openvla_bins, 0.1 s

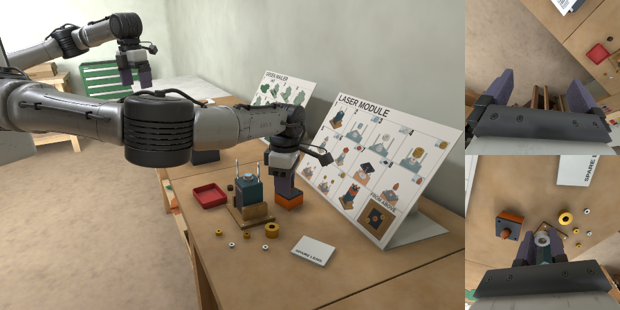R 130 77 754, 6 91 40, -41 39 -82, 25. L -314 -236 988, 6 91 40, 77 21 -60, 94. Base. Camera 495, -6 -91 -40

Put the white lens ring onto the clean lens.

117 110 126 128 128 128 46 128 128 128 128 128 128 255 128 128 128
